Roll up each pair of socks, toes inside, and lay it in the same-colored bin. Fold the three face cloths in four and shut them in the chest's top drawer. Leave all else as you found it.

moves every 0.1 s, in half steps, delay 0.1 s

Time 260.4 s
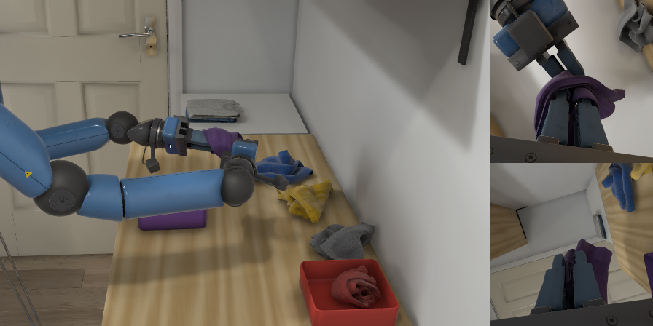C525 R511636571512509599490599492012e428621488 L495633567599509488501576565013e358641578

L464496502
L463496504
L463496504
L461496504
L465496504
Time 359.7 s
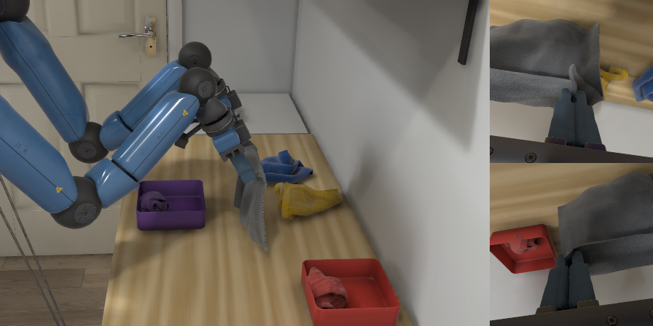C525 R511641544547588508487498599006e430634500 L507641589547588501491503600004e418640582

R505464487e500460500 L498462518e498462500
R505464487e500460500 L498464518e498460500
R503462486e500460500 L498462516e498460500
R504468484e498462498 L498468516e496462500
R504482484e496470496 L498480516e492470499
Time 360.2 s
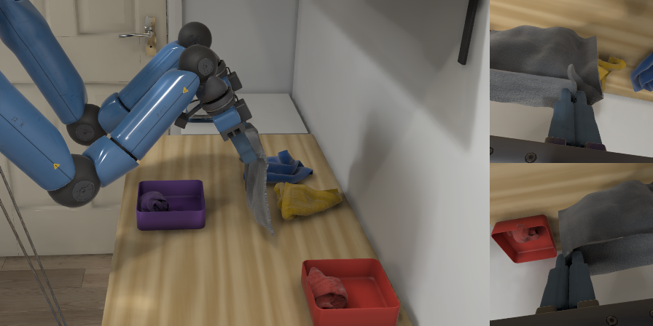C525 R511629544547588508487498599006e430621500 L507629589547588501491503600004e417627582

hold
R503502486
hold
hold
hold
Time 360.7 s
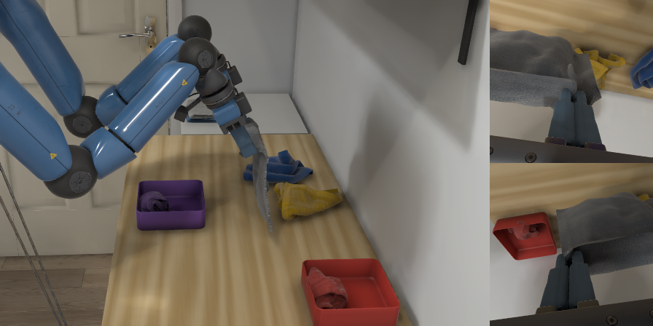C525 R511628544547588508487498599006e430619500 L507628589547588501491504599004e417625582

hold
hold
hold
hold
hold
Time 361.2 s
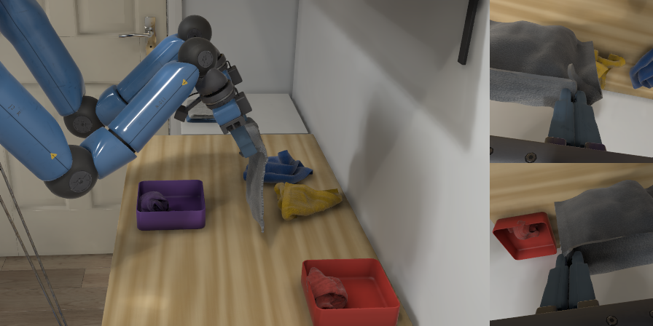C525 R511627544547588508487498599006e430619500 L507627589547588501491503600004e417625582

R505502490 L501500512
R503502494 L499500506
R502502498 L500500504
R502500500 L500500502
R500500500
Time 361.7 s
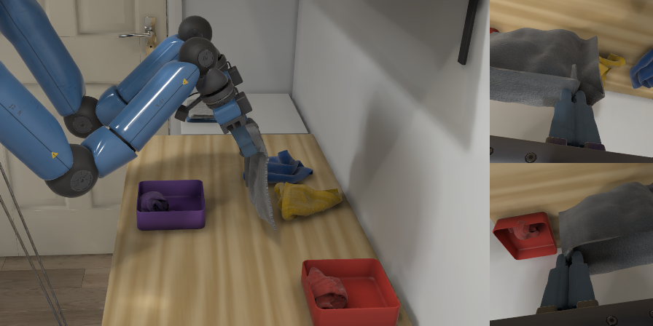C525 R512628545547588507487499599005e430619501 L507628588547588502490503599003e417625581

hold
hold
hold
hold
hold
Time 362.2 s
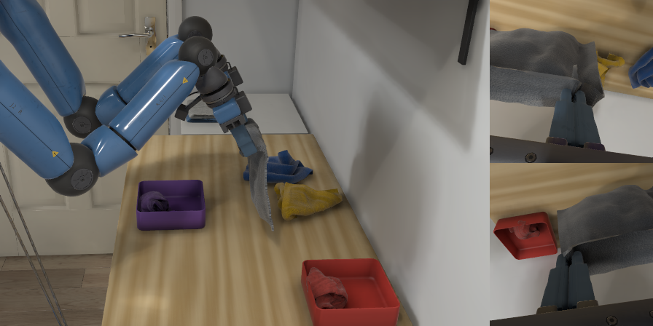C525 R511628545547588506488499599005e430619501 L507628588547588503489502599003e417625581

hold
hold
hold
hold
hold
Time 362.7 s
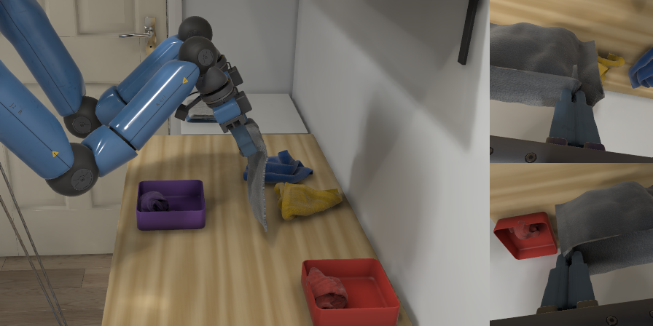C525 R511628545547588506488499599005e430619501 L507628588547588503489502599003e417625581

hold
hold
hold
hold
hold
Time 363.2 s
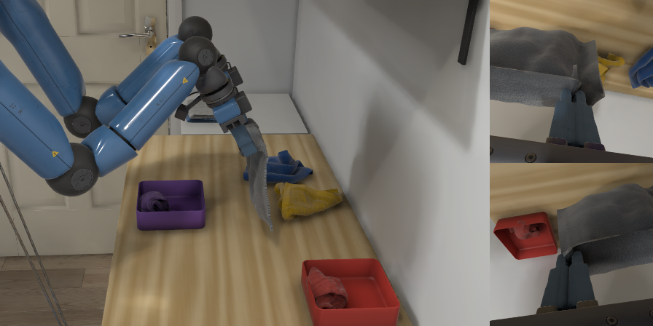C525 R511628545547588506488499599005e430619501 L507628588547588503489502599003e417625581

hold
hold
hold
hold
hold
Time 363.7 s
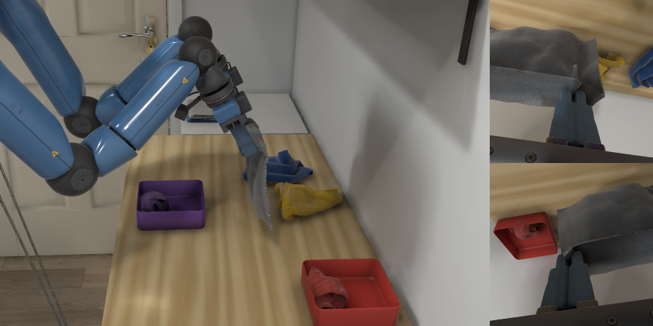C525 R511628545547588506488499599005e430619501 L507628588547588503489502599003e417625581

hold
hold
hold
hold
hold
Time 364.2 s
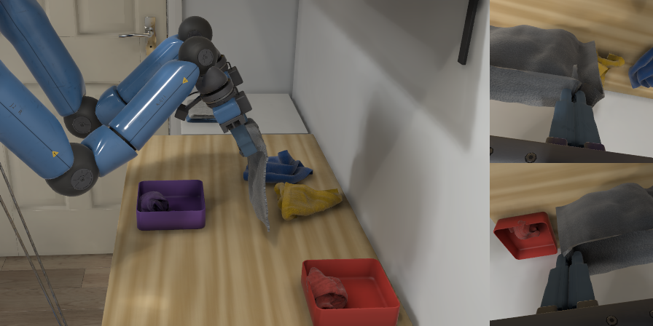C525 R511628545547588506488499599005e430619501 L507628588547588503489502599003e417625581

hold
hold
hold
hold
hold
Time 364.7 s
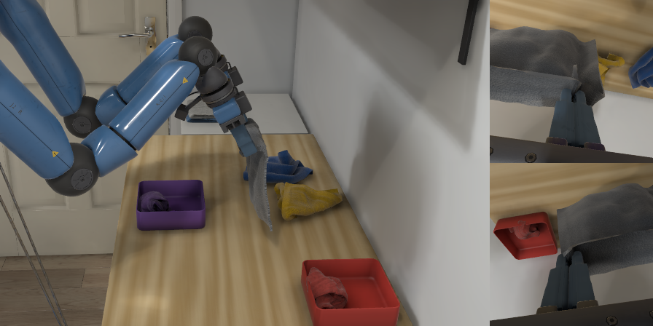C525 R511627545547588506488499599005e430619501 L507628588547588503489502599003e417625581

hold
L500500504
R502502500 L500500502
R502502504 L500500498
R499500506 L500500496
R499500506 L500500496502500500500
